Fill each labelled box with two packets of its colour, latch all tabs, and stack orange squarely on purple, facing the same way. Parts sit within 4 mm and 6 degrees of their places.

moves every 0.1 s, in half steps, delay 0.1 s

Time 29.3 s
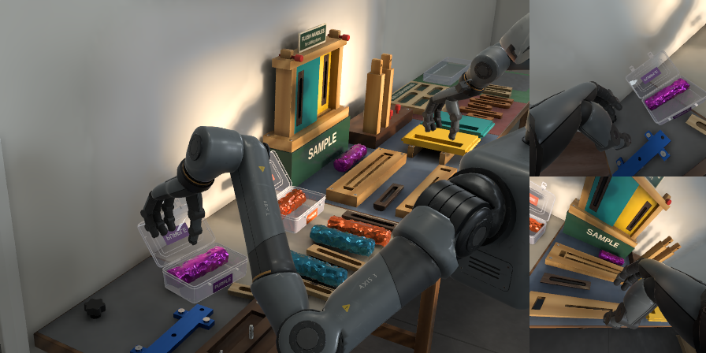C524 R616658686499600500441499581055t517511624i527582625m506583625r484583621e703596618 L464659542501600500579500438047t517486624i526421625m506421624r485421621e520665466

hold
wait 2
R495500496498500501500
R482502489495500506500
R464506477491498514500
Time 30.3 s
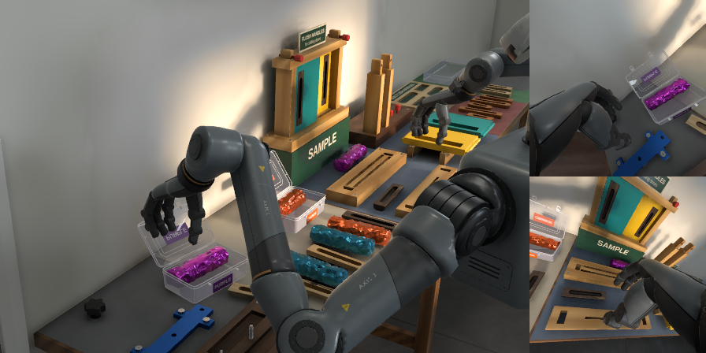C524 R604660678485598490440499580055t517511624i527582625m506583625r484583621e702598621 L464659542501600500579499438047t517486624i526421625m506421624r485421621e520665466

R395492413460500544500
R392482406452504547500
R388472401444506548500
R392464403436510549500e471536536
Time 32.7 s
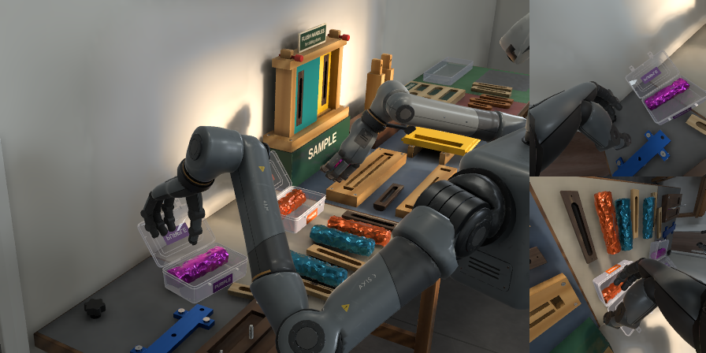C524 R550676661457572555460539417055t517511624i527582625m506583625r484583621e663648644 L464659542501600500579499438047t517486624i526421625m506421624r485421621e520665466

R531504428436514473500e480526492
R529494434444510474500e484522492
R528490443451506476500e485518493
R525486452459502481500e488516494
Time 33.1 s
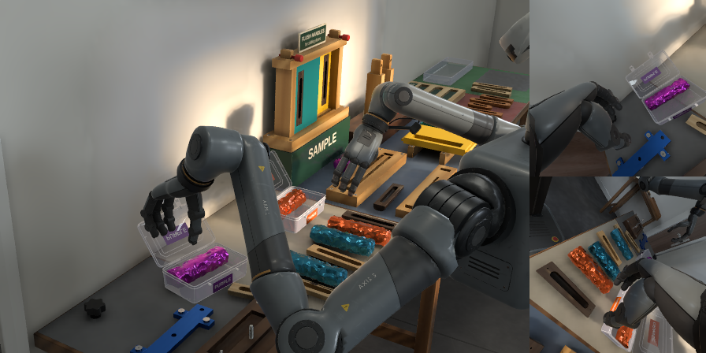C524 R557679644478596517455506411055t517511624i527582625m506583625r484583621e659654642 L464659542501600500579499438047t517486624i526421625m506421624r485421621e520665466

R520486463468500484500e491514494
R516488471476500488500e492510496
R512490479483500490500e496506498
R506494488491500494500e497504500
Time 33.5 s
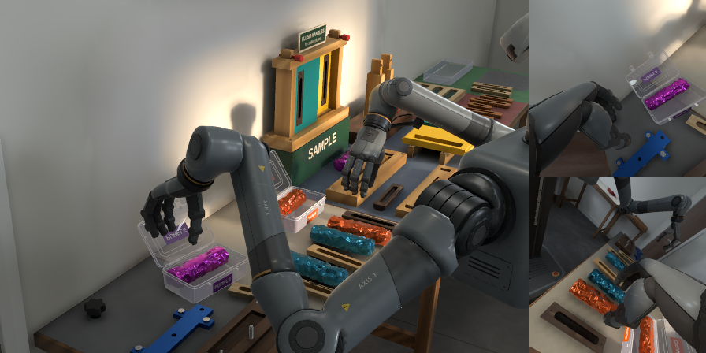C524 R562676634490599493454489412055t517511624i527582625m506583625r484583621e657657641 L464659542501600500579499438047t517486624i526421625m506421624r485421621e520665466

R502496496496500498500
hold
hold
R496522495
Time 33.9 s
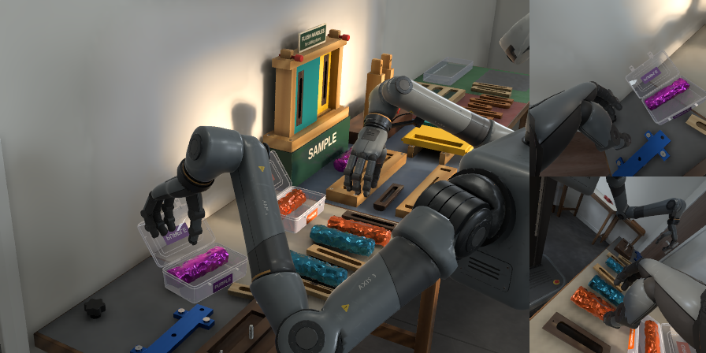C524 R563675633493599488453486413055t517511624i527582625m506583625r484583621e656657641 L464659542501600500579499438047t517486624i526421625m506421624r485421621e520665466

R493548487
R491566481
R490572483
R492568486
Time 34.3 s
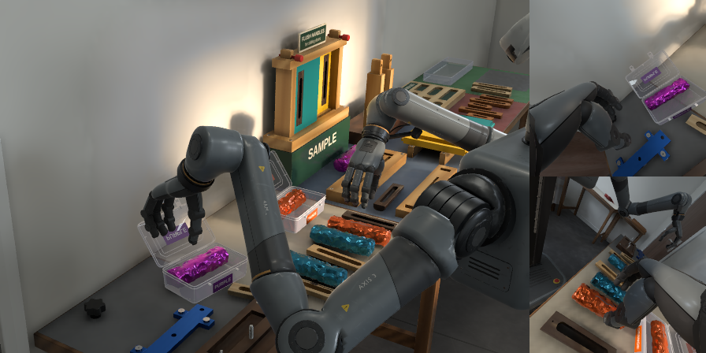C524 R562683630493599488453486413055t517511624i527582625m506583625r484583621e657661639 L464659542501600500579499438047t517486624i526421625m506421624r485421621e520665466

R496558491501500502500
R499550496
R500540500
R500524500
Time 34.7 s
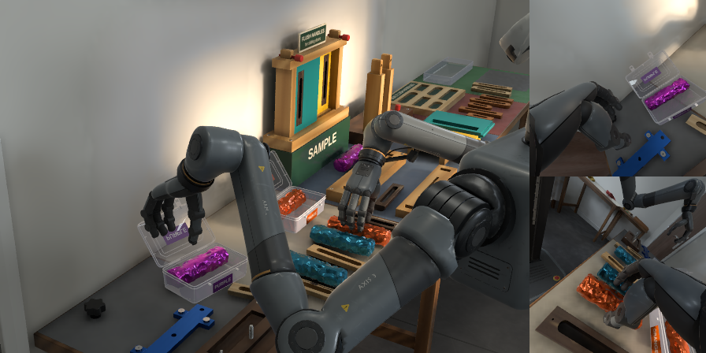C524 R560697628493599488454486413055t517511624i527582625m506583625r484583621e657665636 L464659542501600500579499438047t517486624i526421625m506421624r485421621e520665466

hold
hold
hold
R498498497t500506500i499495500m500494500r501494500
R497498492t500511500i499489500m500489500r501489500
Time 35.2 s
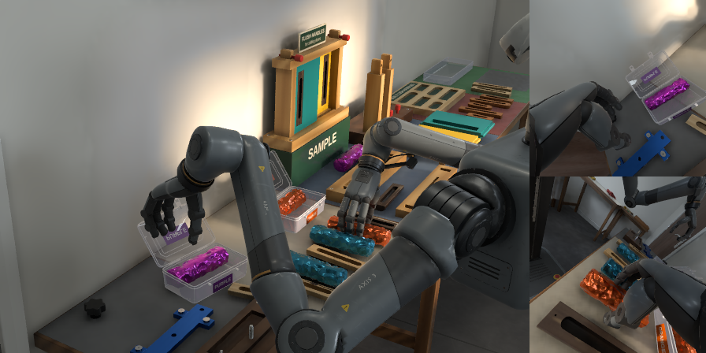C524 R560700628493599488453486413055t517511624i527582625m506583625r484583621e657666635 L464659542501600500579499438047t517486624i526421625m506421624r485421621e520665466

Rt500512500i499488500m500488500r501489500
Rt500503500i500498500m500499500r500496500
R500500500t501506499i500499499m500501499r500499500
Rt501511498i500498499m500501499r500499500
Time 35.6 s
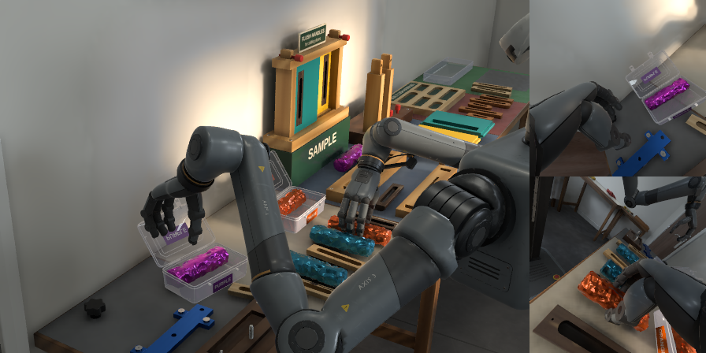C524 R560699627493599488454486413041t517517624i526574625m506574625r485573621e657667635 L464659542501600500579499438047t517486624i526421625m506421624r485421621e520665466

Ri500496499m500498499
R500496500t500510498i499493499m500496499r500498499
R500480500m500495499r500497499
R500456503
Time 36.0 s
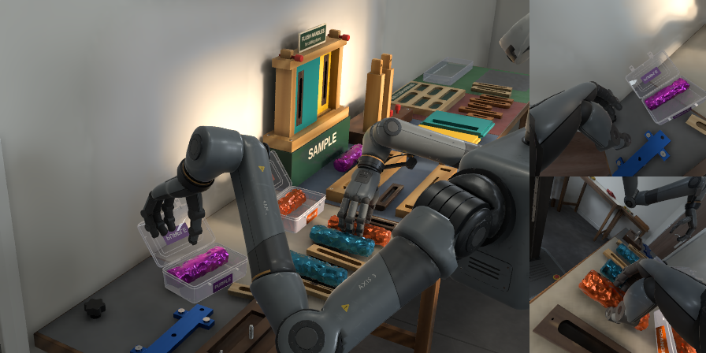C524 R560700627493599488453486413040t517519623i526576625m506576624r485574622e657667635 L464659542501600500579499438047t517486624i526421625m506421624r485421621e520665466

R503430515500504500500r500498500
R504418526500512500500t500510499m500497500r500499500
R490436530501534502500
R473466527502554503500
